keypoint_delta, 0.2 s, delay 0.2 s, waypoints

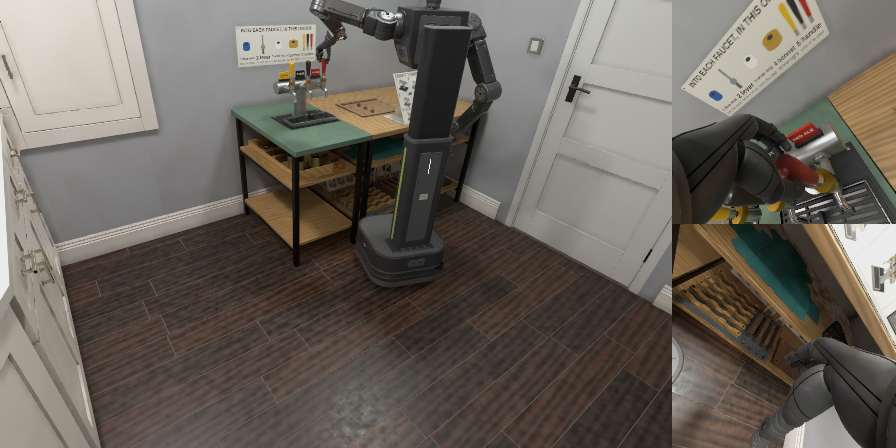R 684 855 2123, 20 98 -2, -41 10 91, 81, tips 13 -10 103, 18 89 104, 3 90 105, -11 90 102, -24 88 86. L -47 430 2339, 0 100 0, 76 0 -65, 36, tips 13 -15 105, 20 -63 105, 5 -64 105, -9 -34 55, -18 -33 50. Base. Camera 1515, 3 55 84, 100 -5 0

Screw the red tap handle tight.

R501500499497501502498499502t500500500i500500500m500500500r500500500l500500500 L500500497490500508510500490t500494500i500508500m500507500r500500499l500500500 B500500500
